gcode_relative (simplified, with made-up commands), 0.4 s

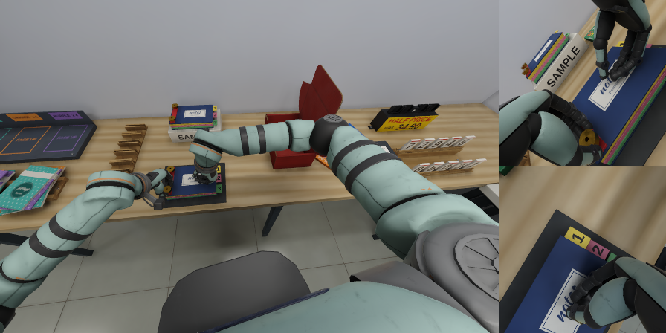R 462 62 49, 33 71 -63, -27 -56 -78, 2, tips 13 31 105, 18 48 105, 4 43 104. L 435 156 54, 0 0 -100, -94 33 0, 19, tips 13 -23 104, 18 -54 105, 3 -55 105. Base. Camera 137 -20 544, 54 -17 -82, -25 -97 4

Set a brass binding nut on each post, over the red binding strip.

T1 G91 G1 X0.1 Y0.3 Z0.3 A0.0 B0.0 C0.0 S17.5
T1 M100 (middle) -0.5 3.6 0.1
T2 G91 G1 X-1.4 Y0.7 Z-2.4 A-0.3 B-0.1 C-33.4 S3.5
